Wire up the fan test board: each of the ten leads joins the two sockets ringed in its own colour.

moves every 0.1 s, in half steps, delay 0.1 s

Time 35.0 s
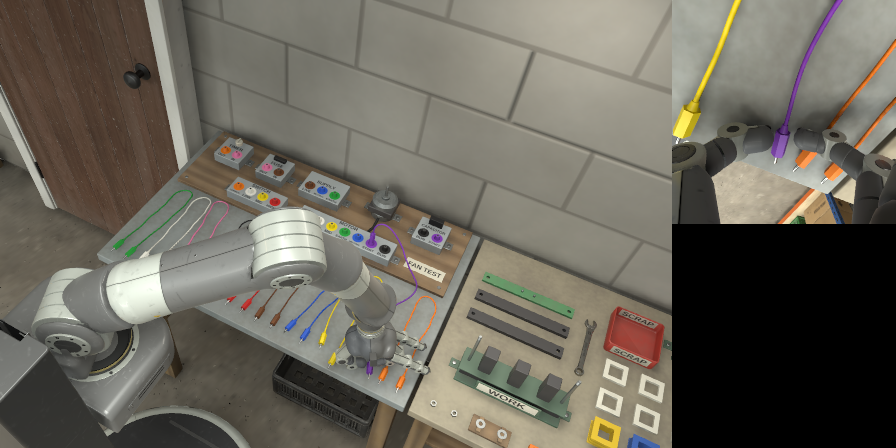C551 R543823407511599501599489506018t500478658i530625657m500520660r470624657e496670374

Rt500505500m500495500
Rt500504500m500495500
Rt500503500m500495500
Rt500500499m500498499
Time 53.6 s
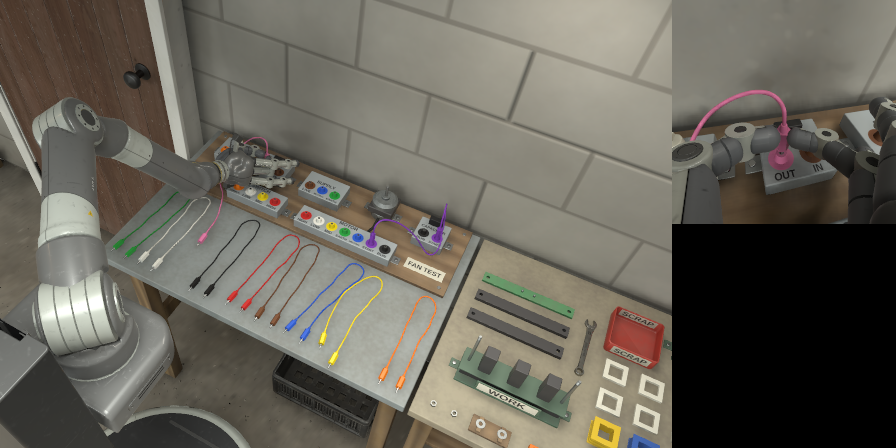C551 R470803558562533571575500434005t500484659i530595676m500513661r470595676e384702465

hold
hold
hold
hold
R495506495
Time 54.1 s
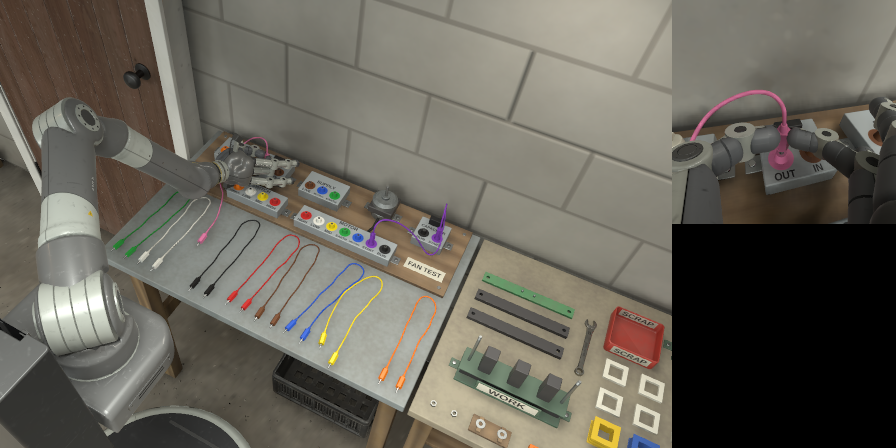C551 R470803558562533571575500434005t500484659i530595676m500513661r470595676e384702465

R492506494t500514491i500502499m500477485r500502499
R492508494t500519487m500470478
R492512494t500520486i500501499m500470477r500501500
R492516494i500499500r500499501
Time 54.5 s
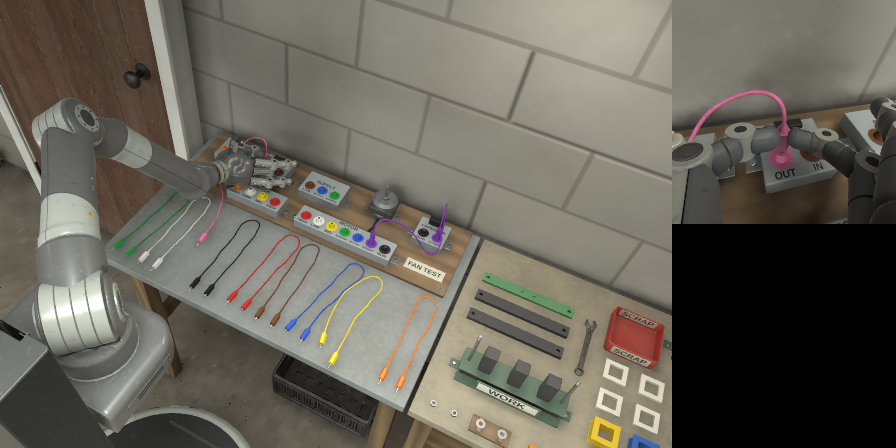C551 R469803558563533571575500434005t500484659i530596676m500513661r470596675e383702465

R494518493
R494520493
R494516493
R494520493
